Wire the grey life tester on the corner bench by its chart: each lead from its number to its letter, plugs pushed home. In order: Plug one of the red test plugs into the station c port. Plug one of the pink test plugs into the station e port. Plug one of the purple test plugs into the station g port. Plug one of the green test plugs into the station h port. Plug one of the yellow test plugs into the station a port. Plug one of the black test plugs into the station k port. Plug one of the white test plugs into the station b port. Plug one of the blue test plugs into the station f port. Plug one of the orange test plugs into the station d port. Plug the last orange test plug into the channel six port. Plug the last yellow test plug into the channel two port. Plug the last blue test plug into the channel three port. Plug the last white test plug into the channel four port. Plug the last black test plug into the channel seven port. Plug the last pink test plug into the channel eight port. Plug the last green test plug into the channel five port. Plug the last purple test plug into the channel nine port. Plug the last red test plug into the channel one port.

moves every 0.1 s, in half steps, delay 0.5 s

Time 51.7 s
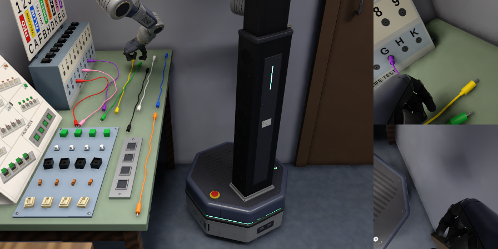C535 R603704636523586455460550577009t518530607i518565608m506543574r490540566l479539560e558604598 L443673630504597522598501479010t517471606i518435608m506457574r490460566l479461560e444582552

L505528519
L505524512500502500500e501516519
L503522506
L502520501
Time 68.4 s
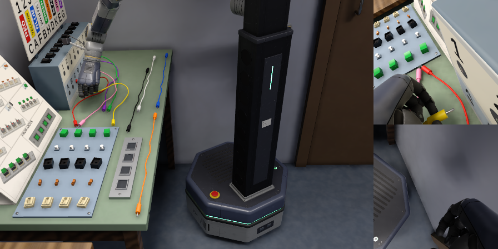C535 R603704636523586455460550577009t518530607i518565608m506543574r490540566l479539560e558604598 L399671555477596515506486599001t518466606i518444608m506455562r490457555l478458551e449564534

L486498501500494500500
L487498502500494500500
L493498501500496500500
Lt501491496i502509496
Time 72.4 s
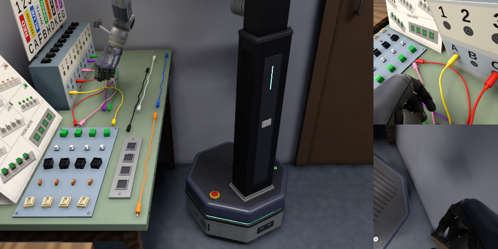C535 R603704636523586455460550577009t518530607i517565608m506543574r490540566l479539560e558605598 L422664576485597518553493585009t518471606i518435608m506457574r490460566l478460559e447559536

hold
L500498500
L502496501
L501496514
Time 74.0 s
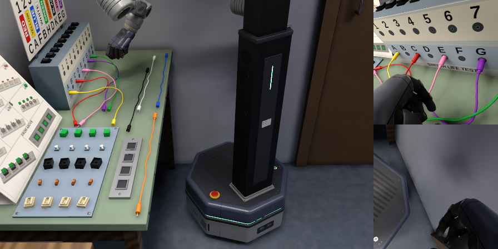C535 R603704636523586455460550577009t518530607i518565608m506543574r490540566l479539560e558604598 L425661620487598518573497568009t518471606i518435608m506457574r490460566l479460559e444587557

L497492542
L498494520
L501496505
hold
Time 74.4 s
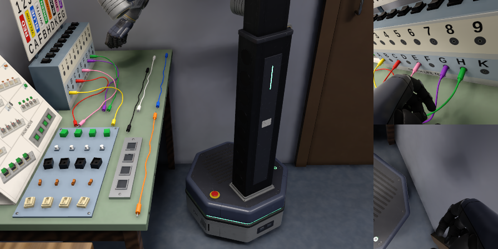C535 R603704636523586455460550577009t518530607i518565608m506543574r490540566l479539560e558604598 L421658638486598516573499568009t518471606i518435608m506457574r490460566l479460559e440590572

hold
hold
Le518528492
Le541556484
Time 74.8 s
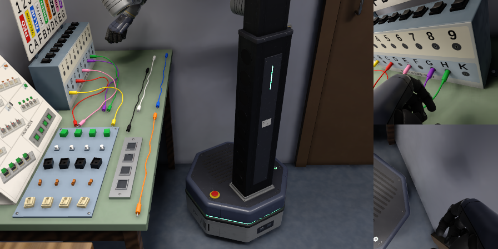C535 R603704636523586455460550577009t518530607i518565608m506543574r490540566l479539560e558604598 L420657646485597516573500568009t518471606i518435608m506457574r490460566l479460559e439590582

Le552564486
L501498498e556560491
Le559558497
Le562554501
Le563550506
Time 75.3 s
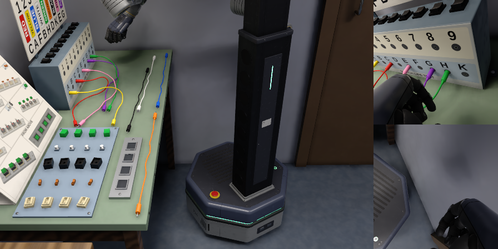C535 R603704636523586455460550577009t518530607i518565608m506543574r490540566l479539560e558604598 L420657646485597517574500568009t518471606i518435608m506457574r490460566l479460559e443596580

Le563544511
Le564540513
Le562534517
Le558528519
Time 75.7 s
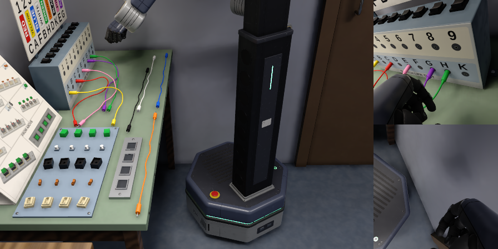C535 R603704636523586455460550577009t518530607i518565608m506543574r490540566l479539560e558604598 L420657646485597517574500568009t518471606i518435608m506457574r490460566l479460559e456609579

Le555524520
Le551520520
Le546516520
Le540512518
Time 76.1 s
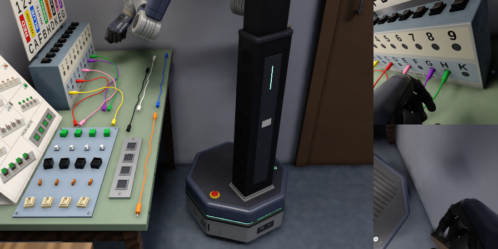C535 R603704636523586455460550577009t518530607i518565608m506543574r490540566l479539560e558604598 L420657646485597517574500568009t518471606i518435608m506457574r490460566l479460559e470617581

Le536510518
Le533508519
Le530506517
Le526504515
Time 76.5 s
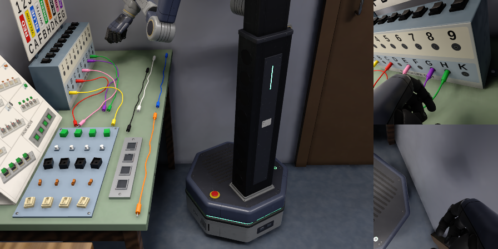C535 R603704636523586455460550577009t518530607i518565608m506543574r490540566l479539560e558604598 L420657646485597517574500568009t518471606i518435608m506457574r490460566l479460559e481622586

Le524504514
Le524502514
Le520502514
hold
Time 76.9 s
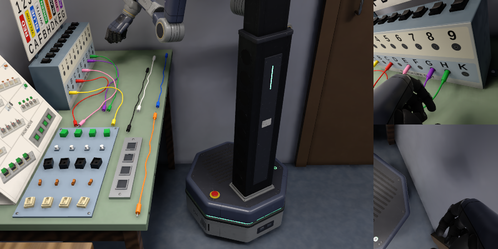C535 R603704636523586455460550577009t518530607i518565608m506543574r490540566l479539560e558604598 L420657646485597517574500568009t518471606i518435608m506457574r490460566l479460559e486623589

hold
hold
L513504489500506500500
L527510476500514500500
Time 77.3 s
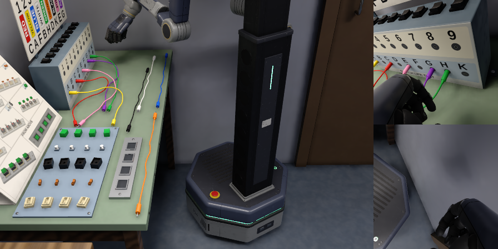C535 R603704636523586455460550577009t518530607i518565608m506543574r490540566l479539560e558604598 L420657646485597517574500568009t518471606i518435608m506457574r490460566l479460559e493624593

L543516460500522500500
L559522449502530501500
L573528436501538503500
L580532428499542502500
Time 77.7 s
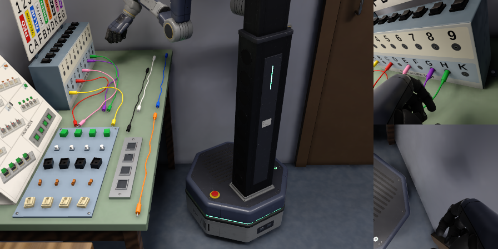C535 R603704636523586455460550577009t518530607i518565608m506543574r490540566l479539560e558604598 L420657646485597517574500567009t518471606i518435608m506457574r490460566l479460559e494624592

L576532431500540500500
L570530438500534500500
L563528446500528500500
L557526452500524500500
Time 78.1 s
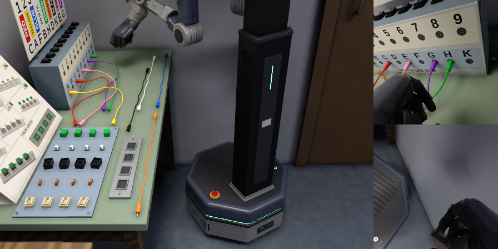C535 R603704636523586455460550577009t518530607i518565608m506543574r490540566l479539560e558604598 L431662637488597520585500552009t518471606i518435608m506457574r490460566l479460559e512624576

L545522461500516500500
L532516472500510500500
L515508486e507484479
L505502496
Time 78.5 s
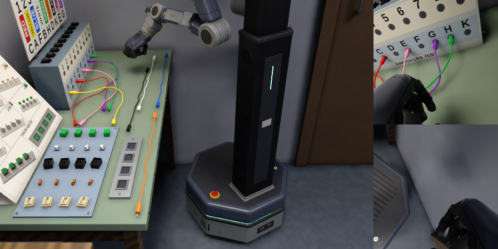C535 R603704636523586455460550577009t518530607i518565608m506543574r490540566l479539560e558604598 L445668624493597521596500529009t518471606i518435608m506457574r490460566l479460559e528617562

L502500501500500500500
hold
L501502503
L498510508
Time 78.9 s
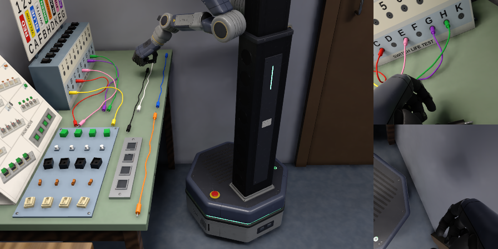C535 R603704636523586455460550577009t518530607i518565608m506543574r490540566l479539560e558604598 L455672615496597522599501516009t518471606i518435608m506457574r490460566l479460559e537608552

L497520514
L498528520500502500500
L497532521
L497530517
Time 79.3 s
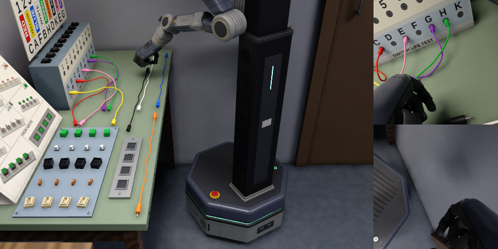C535 R603704636523586455460550577009t518530607i518565608m506543574r490540566l479539560e558604598 L456673615496597522599501515009t518471606i518435608m506457574r490460566l479460559e537607551

L499526511500502500500
L501524505
L502522501
L500512500
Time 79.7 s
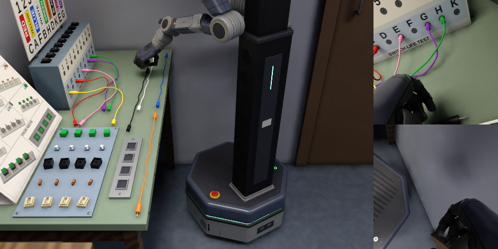C535 R603704636523586455460550577009t518530607i517565608m506543574r490540566l479539560e558604598 L455678618496597522599500514009t518471606i518435608m506457574r490460566l479460559e535610554

Lt500500501
Lt500501502
hold
Lt500501503
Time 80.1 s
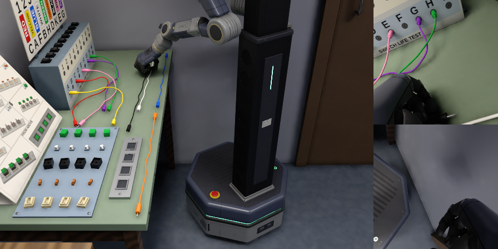C535 R603704636523586455460550577009t518530607i518565608m506543574r490540566l479539560e558604598 L455683621497597522599500513009t518471606i518435608m506457574r490460566l479460559e533612556

hold
Lt500502503
Lt500496501i501505500
hold
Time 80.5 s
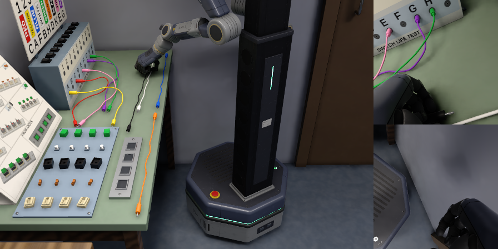C535 R603704636523587455460550577009t518530607i518565608m506543574r490540566l479539560e558604598 L455684621497597523599500513009t518470605i518435608m506457574r490460566l479460559e533612556

Lt500500501i500505500
Lt500501501i500505500
Li500505500
Li500505500
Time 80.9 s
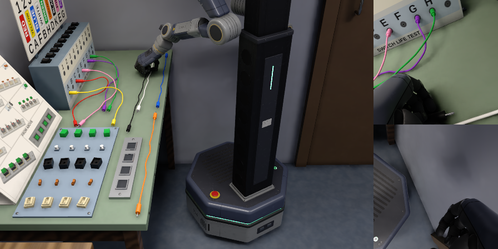C535 R603704636523587455460550577009t518530607i518565608m506543574r490540566l479539560e558604598 L455684621497597523599500513009t517470606i518436608m506457574r490460566l479460559e533612556

Li501505500
Lt501496500i501504498r500500499
Lt501489497i502509494m500500498r500500497l500500498
Lt502484493i503514490m500500497
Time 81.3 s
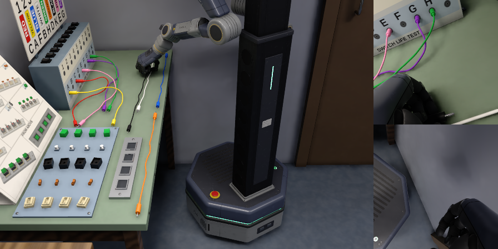C535 R603704636523587455460550577009t518530607i518565608m506543574r490540566l479539560e558604598 L455684621497597523599500513005t517470605i518442608m506457574r490460566l479460559e533612556

Lt501484492m500500497r500500497l500500497
Li503515490m500500497r500500497
Lm500500497r500500497l501499498
Lt501485492m500500497r500500497l501499498
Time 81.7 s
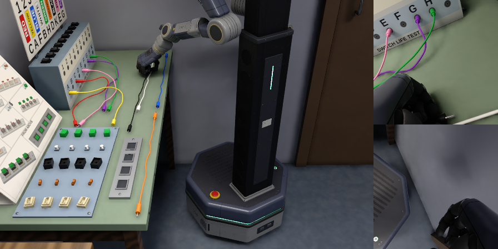C535 R603704636523587455460550577009t518530607i518565608m506543574r490540566l479539560e558604598 L455684621497597523599500513003t518469606i519445608m507457574r490460566l479460559e533612556

hold
Lm500500497r500499497l500500498
hold
L494504499i503516490m500500497l500500498
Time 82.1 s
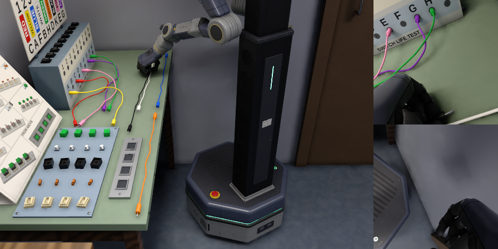C535 R604704636523587455460550577009t518530607i518565608m506543574r490540566l479539560e558604598 L456684621497597523599500513000t518466606i519445608m507457570r490460562l479460556e533611556

L493492501m500499498r499499498
L492480502500496500500
L487472506500490500500t501484491m500499499r500499499l500499499
L482470511500484500500
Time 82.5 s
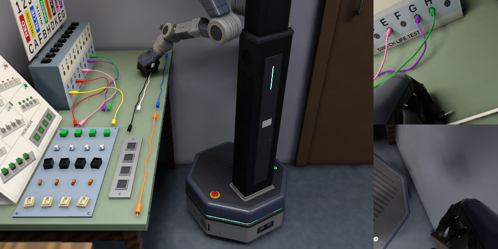C535 R604704636523587455460550577009t518530607i517565608m506543574r490540566l479539560e558604598 L456684620497597523599500513000t518466606i519445608m507457566r491459558l479459553e533611556

L472474516501472498500
L460478526500462496500m500499499r499498499
L449478533501452494500
L441478535503446495500
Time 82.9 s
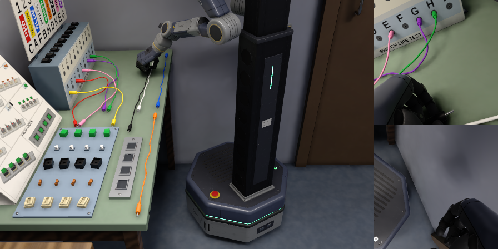C535 R603704636523586455460550577009t518530607i517565608m506543574r490540566l479539560e558604598 L454680621496597522599500517001t518466606i519445609m507456564r490459556l479459552e533612556

L438480536503444495500
L440480537503446495500
L440480537503446495500
L441480535503444495500
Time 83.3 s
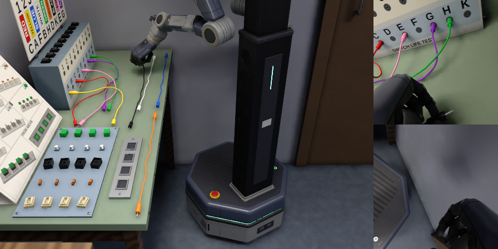C535 R603704636523587455460550577009t518530607i517565608m506543574r490540566l479539560e558604598 L445675626493597522590497543001t518466606i519445609m507455563r490457556l478458551e525619567

L440478537505444496500
L440478537506446497500
L443480535505448499500
L447484532504452498500
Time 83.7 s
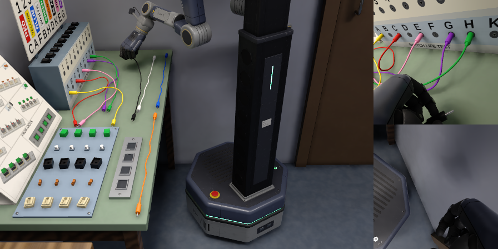C535 R603704636523586455460550577009t518530607i517565608m506543574r490540566l479539560e558604598 L432671635487597520565493576001t518466607i519445609m507455562r490457556l478458551e504625583

L451498525504460498500
L456514516504472500500
L467524506503482499500
L477524501502490501500
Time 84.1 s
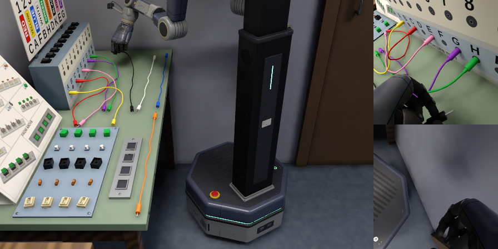C535 R603704636523586455460550577009t518530607i518565608m506543574r490540566l479539560e558604598 L418667643482597517529489595001t518466607i519445609m507455562r490457556l478458551e483621599

L489514499502496501500
hold
hold
hold
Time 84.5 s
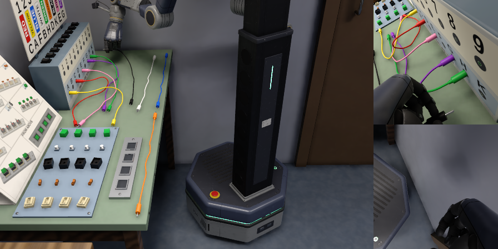C535 R603704636523586455460550577009t518530607i518565608m506543574r490540566l479539560e558604598 L408669647479597515506486599001t518466607i519445609m507455562r490457556l478458551e473615609

hold
L489498499
L479496497
L474496497
L479498497499498502500
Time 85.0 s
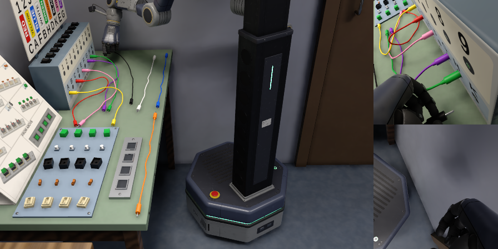C535 R603704636523586455460550577009t518530607i518565608m506543574r490540566l479539560e558604598 L407671647479597515504486599001t518466607i519445609m507455562r490457556l478458551e472614610

L482496499
L484496500
L485498498
L487498499500498500500
